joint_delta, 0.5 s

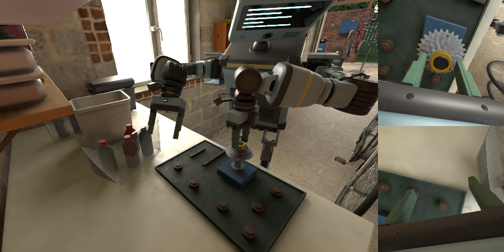R joints 122 36 -86 92 -111 74 50, 657 -170 190, 55 8 -83, 15 -99 0, 90. L joints 118 18 -81 85 -90 100 -37, 535 60 154, 1 0 -100, -97 25 -1, 48. Torso joints 410. Base. Camera 1036 187 480, -74 -49 -46, -53 85 -5

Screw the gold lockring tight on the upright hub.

L498499503499498502857474 B500500500
